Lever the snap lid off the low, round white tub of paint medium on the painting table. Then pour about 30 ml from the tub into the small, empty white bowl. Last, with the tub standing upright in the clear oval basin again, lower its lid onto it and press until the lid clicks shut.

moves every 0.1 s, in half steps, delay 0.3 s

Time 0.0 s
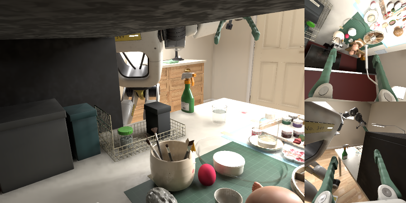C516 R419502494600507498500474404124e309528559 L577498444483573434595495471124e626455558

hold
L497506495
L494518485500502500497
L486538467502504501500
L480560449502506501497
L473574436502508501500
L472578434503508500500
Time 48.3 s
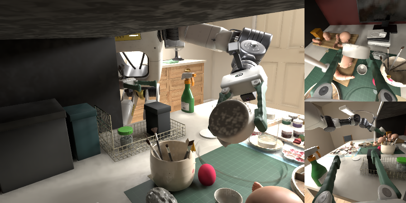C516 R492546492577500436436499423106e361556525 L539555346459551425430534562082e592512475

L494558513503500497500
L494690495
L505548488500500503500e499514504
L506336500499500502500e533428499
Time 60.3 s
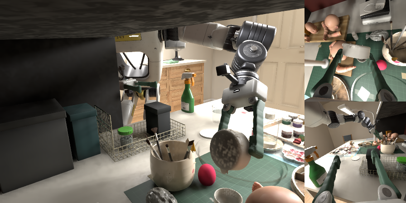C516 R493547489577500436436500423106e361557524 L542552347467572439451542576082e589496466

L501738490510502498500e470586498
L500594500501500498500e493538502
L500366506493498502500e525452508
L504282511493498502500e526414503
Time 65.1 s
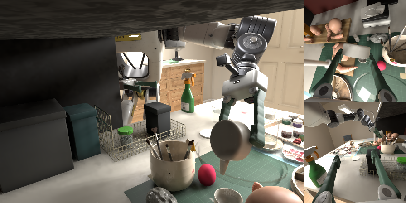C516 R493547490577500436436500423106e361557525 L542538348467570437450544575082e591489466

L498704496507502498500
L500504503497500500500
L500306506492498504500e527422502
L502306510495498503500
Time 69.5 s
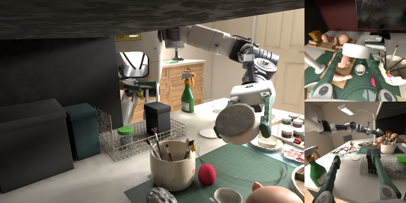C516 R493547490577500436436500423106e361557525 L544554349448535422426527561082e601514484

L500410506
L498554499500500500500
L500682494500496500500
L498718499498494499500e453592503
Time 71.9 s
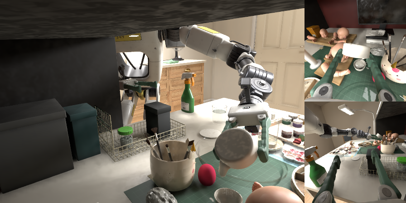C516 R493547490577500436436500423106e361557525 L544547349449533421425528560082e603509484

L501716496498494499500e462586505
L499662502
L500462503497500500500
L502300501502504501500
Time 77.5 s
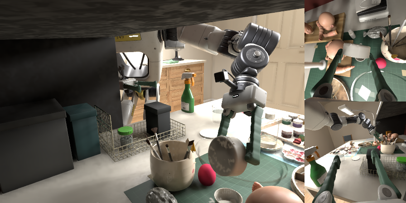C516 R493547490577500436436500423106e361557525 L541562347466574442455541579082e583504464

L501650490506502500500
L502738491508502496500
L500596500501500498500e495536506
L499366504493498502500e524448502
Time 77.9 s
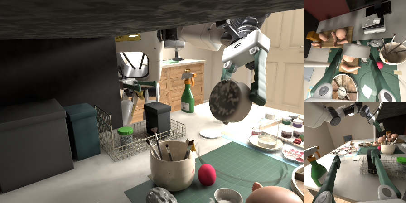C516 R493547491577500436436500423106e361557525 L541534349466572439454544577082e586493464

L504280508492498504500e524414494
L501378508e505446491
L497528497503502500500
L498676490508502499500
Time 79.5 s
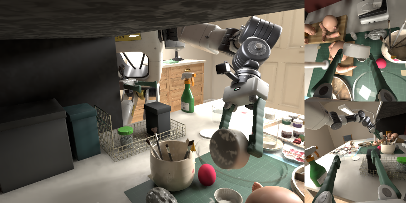C516 R493547490577500436436500423106e361557525 L541562347466574443455541580082e583503464

L498592493504502498500
L499720492510502498500
L500674497
L500456503496498502500e516484506
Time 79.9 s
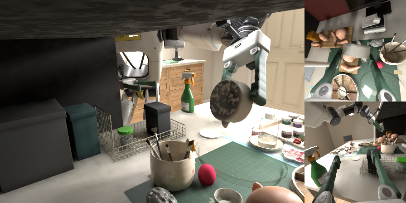C516 R493547491577500436436500423106e361557525 L541532349466572439454544577082e586493464

L502290507490498502500e529416496
L502328510e512426492
L497460503
L496622492506502500500
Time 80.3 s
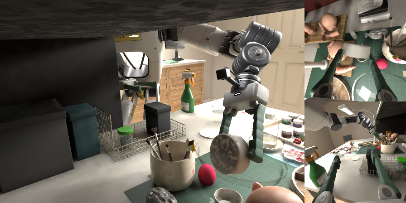C516 R493547490577500436436500423106e361557525 L541555347466573440454542578082e585502465

L499734492510502498500
L501636498
L502408504494498500500
L504282508493498502500
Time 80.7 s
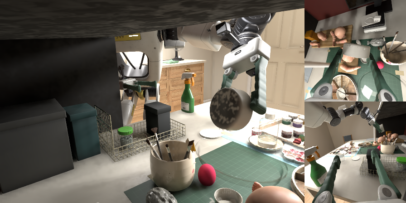C516 R493547490577500436436500423106e361557525 L541542348466573440455543578082e585496464

L499354510497500500500
L497494500
L496650492506502500500e492552504
L501736493510502498500
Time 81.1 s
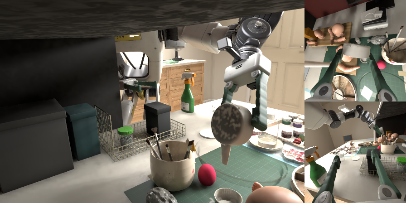C516 R493547490577500436436500423106e361557525 L542538348466571439454544577082e586495464

L500594500503500500500
L499368504493498502500
L502284510493498502500
L499376510
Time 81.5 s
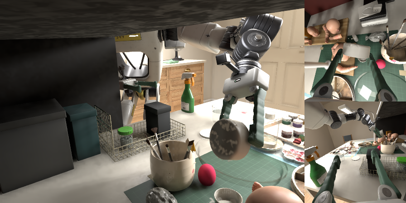C516 R493547490577500436436500423106e361557525 L541559347466574442455541579082e583502464

L498526499503502500500
L498676490507504498500
L500726494508502496500
L500550500500500500500e500518506
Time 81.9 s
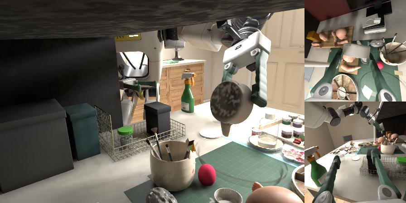C516 R493547491577500436436500423106e361557525 L542532349466571438453544577082e586493464

L502332504493496502500e528430500
L505294510488492514500e541436511
L504404511487484531500
L509494502483480545500
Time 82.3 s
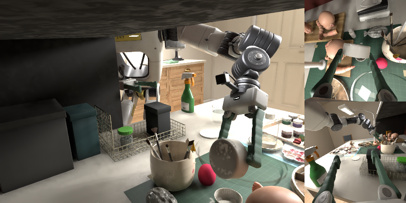C516 R493547490577500436436500423106e361557525 L541560347466573441455542579082e584504465

L510580498488484537500
L504678501
L496710502500500503500
L499546502500500500500e499516507
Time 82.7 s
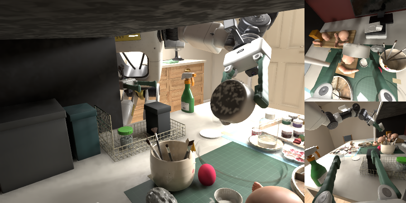C516 R493547490577500436436500423106e361557525 L542533348461560430439539569082e594501472

Re502496494 L503342500497498500500e526436493
L508296506493498512500e537426500
L502396510484498531500e540480531
L505492504478498544500
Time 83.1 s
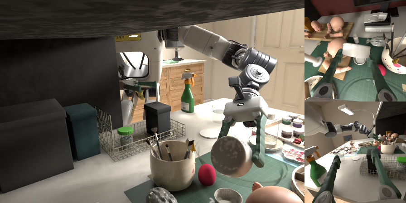C516 R493547490577500436436500423106e361557525 L543561348458555428434536566082e594515477

L508602499483496533500
L506708500493494512500
L497726503497492500500
R497500500 L497636503
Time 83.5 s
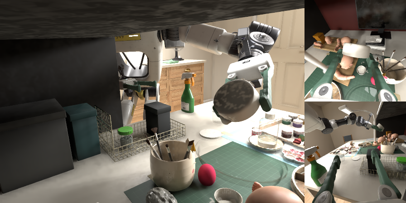C516 R493547491577500436436500423106e361556524 L543534349451540422427530561082e602509482

hold
L503506503
hold
hold
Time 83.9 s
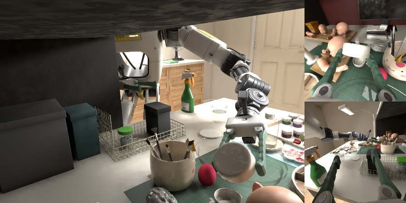C516 R493547490577500436436500423106e361556524 L544571349452534419423528557082e594527486

R501500498 L500382497499504502500e537448497
L500260497499508504500e559398492
L505280504e544404488
L499400504
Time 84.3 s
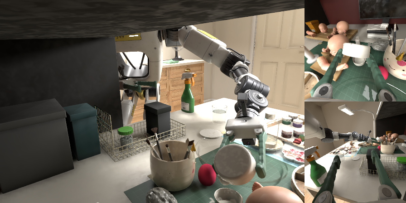C516 R493547490577500436436500423106e361557524 L544570350452535420423528558082e597524486

L497556497500500500500
L500694494500496500500
L500702500498494499500
L502504501497498500500e503502505
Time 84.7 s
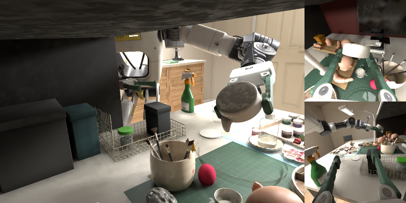C516 R493547491577500436436500423106e361556524 L544534350450534421425527560082e603511484

L502308501499504502500e543418492
L503308505
L500428506
L498588496500500500500
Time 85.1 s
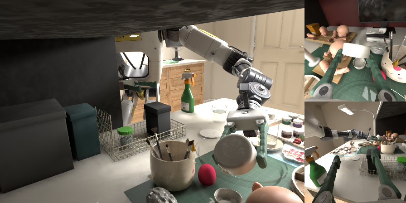C516 R493547490577500436436500423106e361556524 L544559349451532419423528558082e598522486

L500716494501494498500
L500672500
L500456503499500502500e513482503
L502294501502506501500e542410491
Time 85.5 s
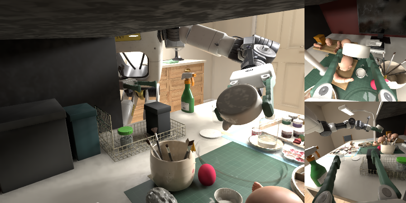C516 R493547491577500436436500423106e361557524 L544541349450535421425528560082e602514485

L500332506503506500500e529424488
L499460504
L498620496500498500500
L501732496500494497500
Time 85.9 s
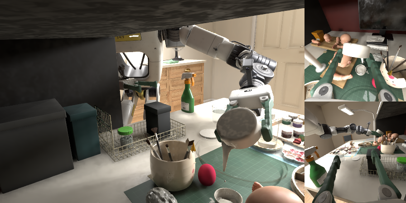C516 R493547490577500436436500423106e361556524 L544542349450533420424527559082e602515485

L499636502
L500412503499500502500e523464501
L502286501502504501500e544406488
L500354506503506500500
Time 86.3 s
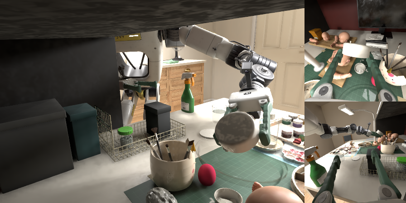C516 R493547490577500436436500423106e361556524 L544558349450534420424527559082e598521485

L499492502
L500646494500496500500
L500734497500492497500
L499596502498496499500
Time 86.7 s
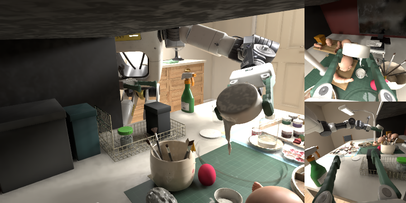C516 R493547491577500436436500423106e361556524 L544534350450534421425527560082e603511484

L502370501499502502500e531446497
L503286503502506501500e544406488
L500378506
L498524499500502500500
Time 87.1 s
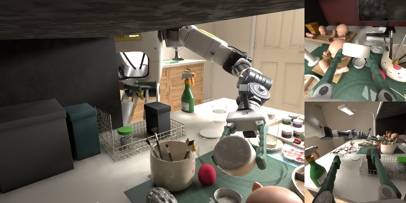C516 R493547490577500436436500423106e361556524 L544557349451533419423527558082e600518486

L500672494500496500500
L498724499498492499500
L500552503497496500500e492522506
L502334501499504502500e536428494
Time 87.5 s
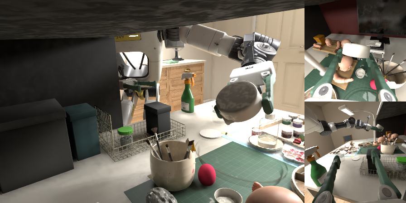C516 R493547490577500436436500423106e361557524 L544542349449534421425527560082e600517485

L503294503e538410485
L498402506
hold
hold
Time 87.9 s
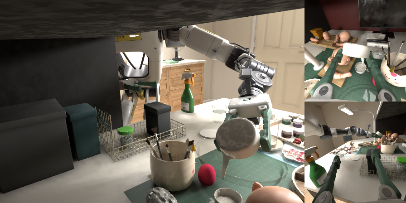C516 R493547490577500436436500423106e361556524 L545547349450532420424528558082e601517486

hold
L500496503
hold
L503500500
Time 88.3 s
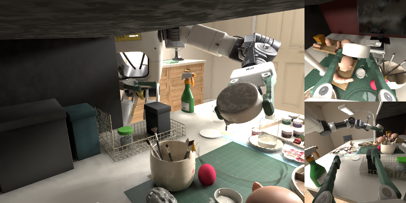C516 R493547490577500436436500423106e361556524 L544535349449534421425527560082e603511485

hold
hold
hold
hold
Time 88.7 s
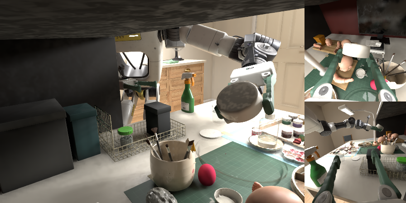C516 R493547490577500436436500423106e361556524 L544534349449533421425527560082e603511485

hold
hold
L500500500
hold
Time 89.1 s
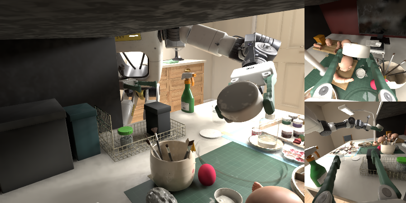C516 R493547490577500436436500423106e361556524 L545534350449533421425527560082e603511485

hold
hold
hold
hold
